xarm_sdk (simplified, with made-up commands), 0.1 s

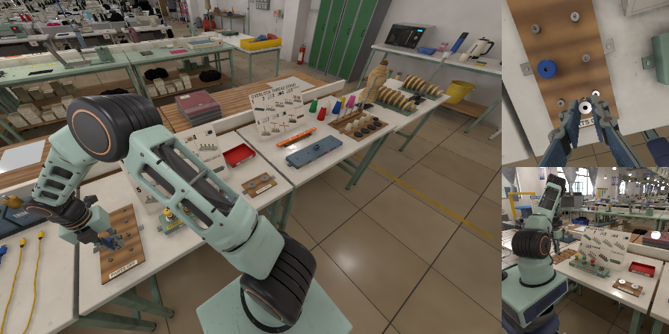R 461 351 84, 0 -1 -100, -1 -100 1, 18. Base. Camera -13 89 725, 58 -39 -71, -56 -83 0
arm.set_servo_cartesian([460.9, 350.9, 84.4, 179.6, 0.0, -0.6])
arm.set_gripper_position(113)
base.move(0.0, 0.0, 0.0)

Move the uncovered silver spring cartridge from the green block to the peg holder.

arm.set_servo_cartesian([458.5, 389.1, 67.7, 180.0, -0.5, -0.6])
arm.set_gripper_position(91)
base.move(-0.1, 0.1, 0.0)
